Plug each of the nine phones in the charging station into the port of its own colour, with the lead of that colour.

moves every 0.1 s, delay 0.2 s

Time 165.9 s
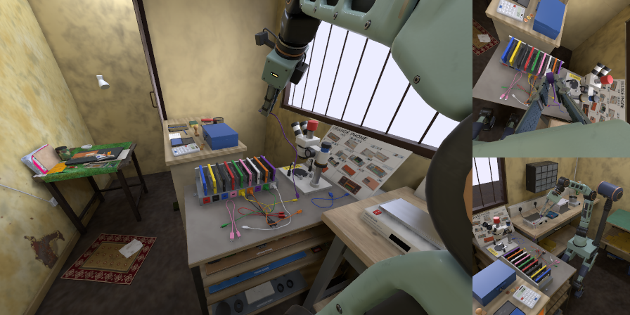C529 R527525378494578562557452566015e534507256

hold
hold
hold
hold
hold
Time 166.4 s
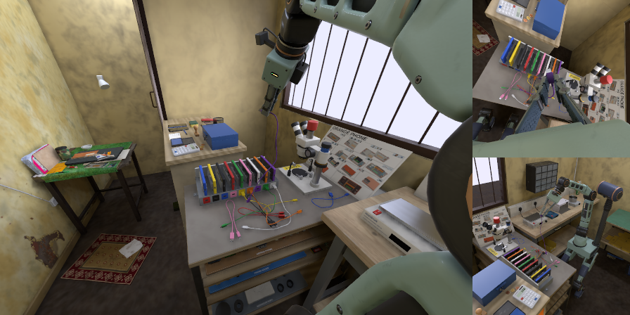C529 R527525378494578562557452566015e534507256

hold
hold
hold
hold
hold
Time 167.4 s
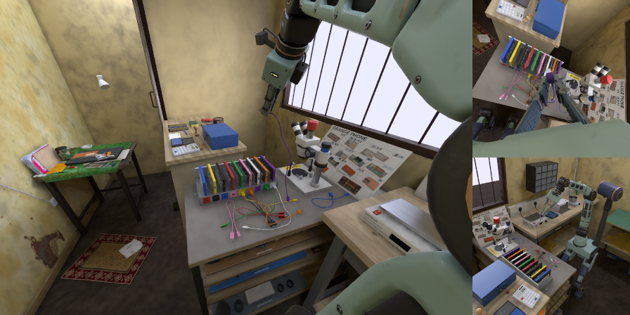C529 R527525378494578562557452567015e534507256

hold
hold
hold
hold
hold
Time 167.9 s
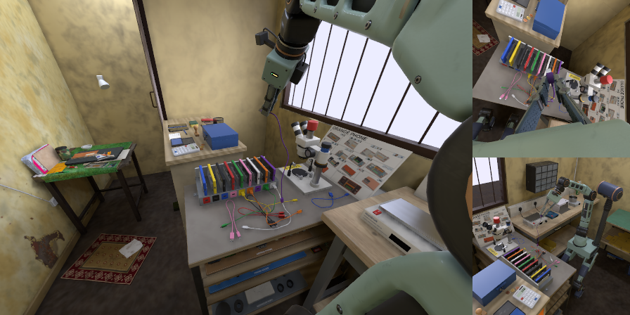C529 R527525378494578562557452567015e534507256

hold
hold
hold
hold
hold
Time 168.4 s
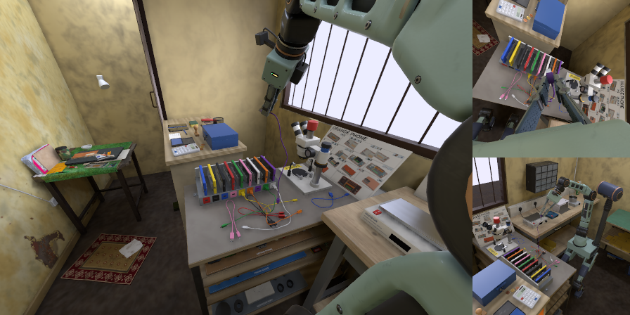C529 R527525378494578562557452567015e534507256

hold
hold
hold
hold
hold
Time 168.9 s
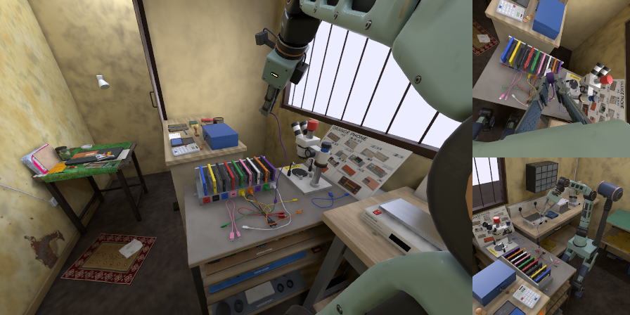C529 R527525378494578562557452567015e534507256

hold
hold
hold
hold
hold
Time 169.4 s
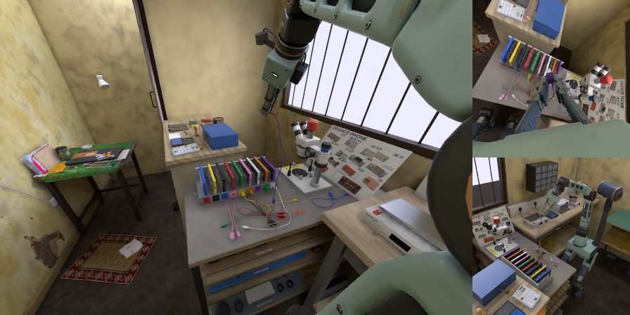C529 R527525378494578562557452567015e534507256

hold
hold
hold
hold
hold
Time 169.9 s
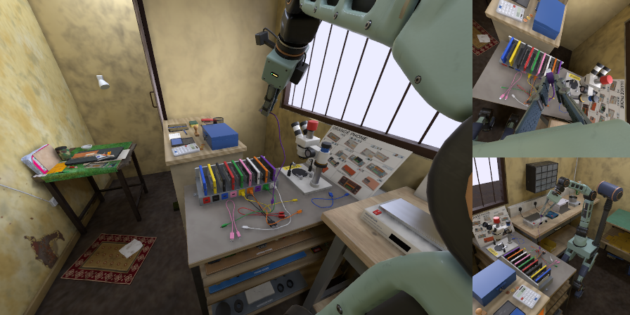C529 R527525378494578562557452567015e534507256

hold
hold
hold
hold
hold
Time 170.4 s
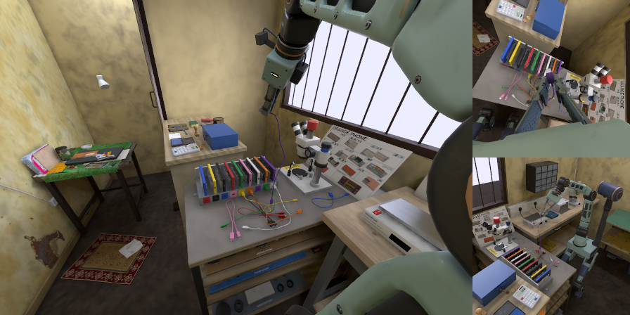C529 R527525378494578562557452567015e534507256

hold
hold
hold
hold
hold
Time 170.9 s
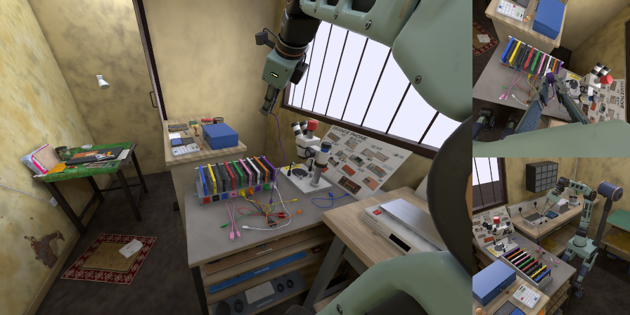C529 R527525378494578562557452567015e534507256

R506501502500503499500
R513501505501507499500
R523502509502511500500
R532504511502515499500e500500505
R544505515503520498500e500500508
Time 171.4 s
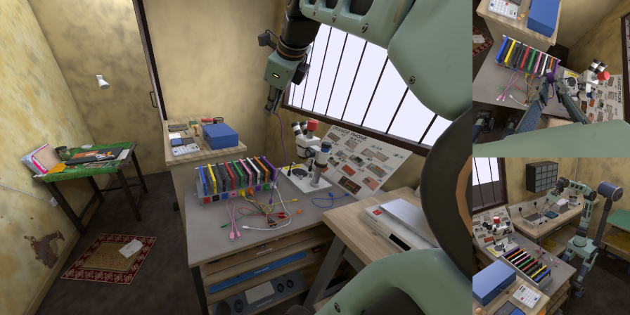C529 R532525380500577563563451560015e533507256

R551506518504523497500e495499511
R556507519506524497500
R558509519506524496500
R560512519506524495500
R556517519505522495500
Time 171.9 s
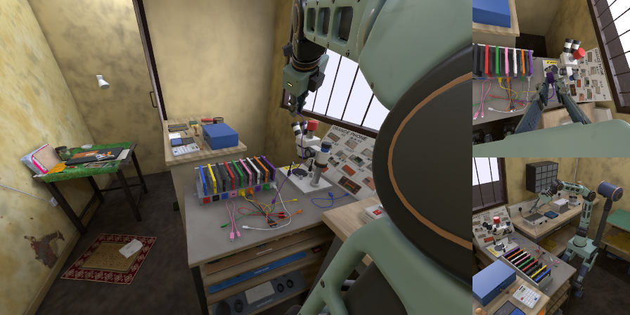C529 R559529389530572563579444527015e530506263

R547525518503519497500
R538532516502516499500
R526541514499513501500
R511546511497509503500
R497551509495505506500
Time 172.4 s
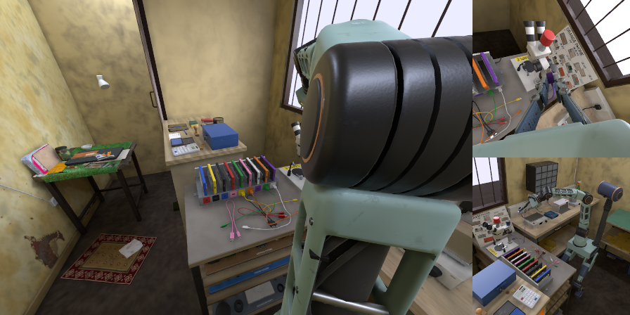C529 R582543398552568552580441498015e523507279

R486552506494502509500
R478551503493499510500
R473550502492497511500
R470549500492495512500
R468549499493494512500
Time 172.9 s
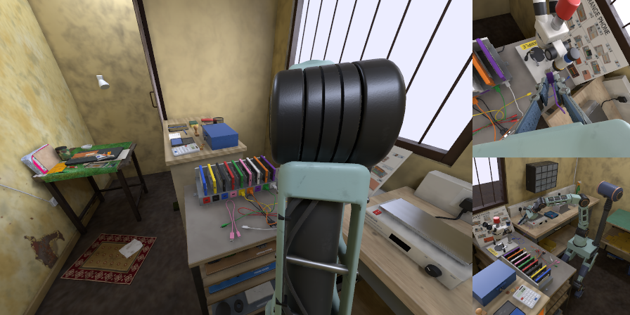C529 R574571402542581541588453501015e520510289

R466548498494494512500
R465546497494494512500
R465546496494493512500
R464545495495493512500
R464545494496493512500
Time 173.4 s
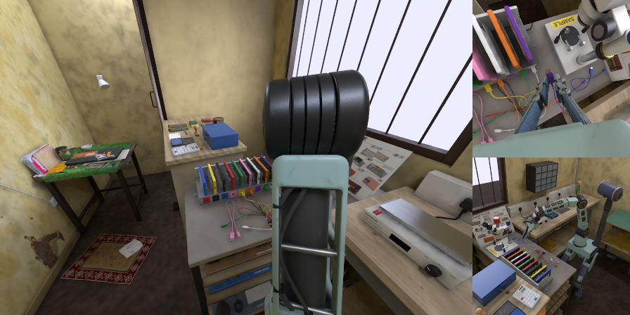C529 R556597401519592534595475516015e520512295

R464543494496493512500
R467540496497494511500
R471537498498495509500e499507516
R478532501499497507500
R484526503499498505500
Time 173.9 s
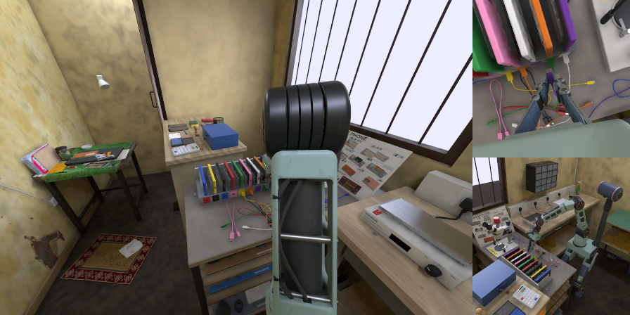C529 R538619399496595529596495529015e520515302

R492519504
R496513504500499501500
R498508503
R500504502
R500502500
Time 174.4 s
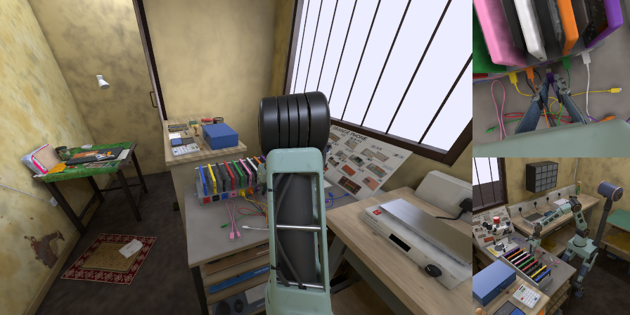C529 R533629400491595528595500531015e520518308

hold
hold
hold
hold
R499499501
R499499502
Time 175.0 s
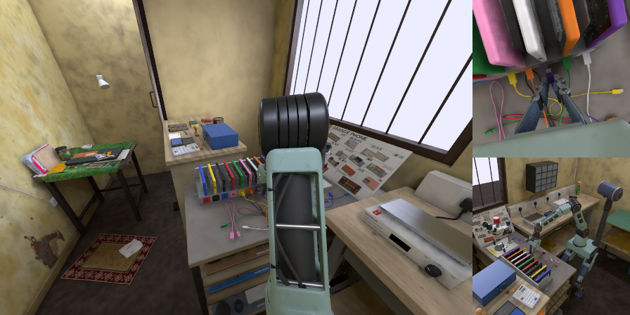C529 R533630401491595529595500531015e520518308

R498499503
R498499504500501500500
R498499505
R498500505
R498500505
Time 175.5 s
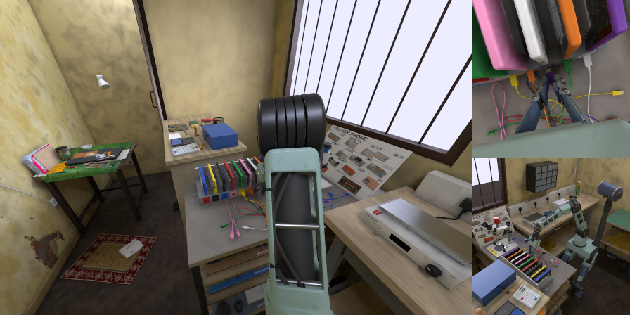C529 R532629402491595528595500530015e520519309

R498500505
R498500505
R498500505
R498500506
R497500508
